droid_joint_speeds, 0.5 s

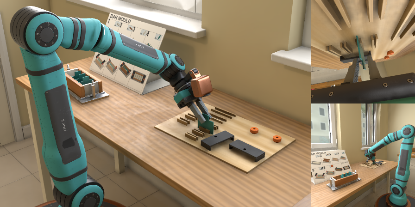R joints -12 -10 131 -54 68 113, 528 -72 841, 20 -73 -66, 96 26 0, 22. Camera -245 -1209 1561, 41 80 -43, 88 -47 -3

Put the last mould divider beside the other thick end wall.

[0.00, 0.00, 0.00, 0.00, 0.00, 0.00, 1.00]
